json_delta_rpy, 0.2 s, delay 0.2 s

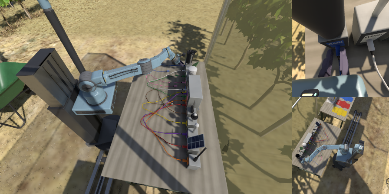R 787 339 53, 76 -13 -64, -17 -99 0, 19. Camera 492 -643 812, -4 63 -77, 100 0 -6

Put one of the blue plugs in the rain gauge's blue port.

{"arm": {"position": {"x": -26.7, "y": -0.7, "z": 12.0}, "rotation": {"roll": 0.0, "pitch": 0.0, "yaw": 0.3}}}
